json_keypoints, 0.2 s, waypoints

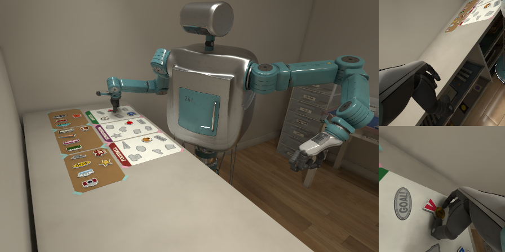R 54 -614 -2, 0 0 -100, -77 -63 0, 19, tips 17 23 106, 18 70 108, 6 45 63. L 273 459 132, 0 0 -100, -77 64 0, 28, tips 16 -17 107, 16 -76 107, 6 -44 75. Base. Camera 983 429 535, -80 -44 -41, -51 86 7
{"right": {"points": [53.8, -614.1, 118.4, 68.8, -601.2, -1.6, 38.4, -626.1, -1.7], "thumb": [16.7, 23.2, 106.5], "index": [17.8, 70.1, 107.6], "middle": [6.4, 44.9, 62.9]}, "left": {"points": [273.1, 459.3, 251.7, 254.5, 474.4, 131.7, 291.3, 443.4, 131.7], "thumb": [16.4, -16.9, 106.6], "index": [16.3, -76.5, 107.2], "middle": [6.3, -43.6, 74.8]}, "base": [0.0, 0.0, 0.000]}

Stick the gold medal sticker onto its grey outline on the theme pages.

{"right": {"points": [53.1, -614.3, 124.5, 69.9, -599.8, 4.5, 36.0, -627.6, 4.4], "thumb": [16.7, 20.5, 106.4], "index": [17.8, 72.4, 107.6], "middle": [6.4, 44.4, 64.4]}, "left": {"points": [273.1, 459.3, 251.8, 254.4, 474.5, 131.8, 291.4, 443.4, 131.8], "thumb": [16.6, -17.0, 106.0], "index": [16.3, -76.6, 107.2], "middle": [6.3, -43.6, 74.9]}}
